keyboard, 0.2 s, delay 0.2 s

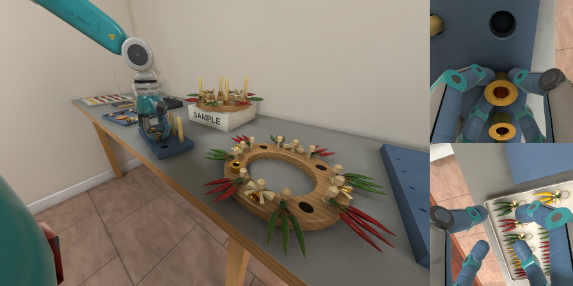R 426 -12 -71, -1 100 -1, 98 1 -18, 40, tips 0 -27 123, 26 0 123, 0 27 123, -27 0 123. L -182 194 407, 0 100 0, -11 0 -99, 21, tips 0 18 123, 18 0 123, 0 -16 123, -16 0 123. Base. Head 38 29. Camera 233, 0 48 88, 100 0 0

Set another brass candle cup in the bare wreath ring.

L> d6 r40 s1 e1 x17
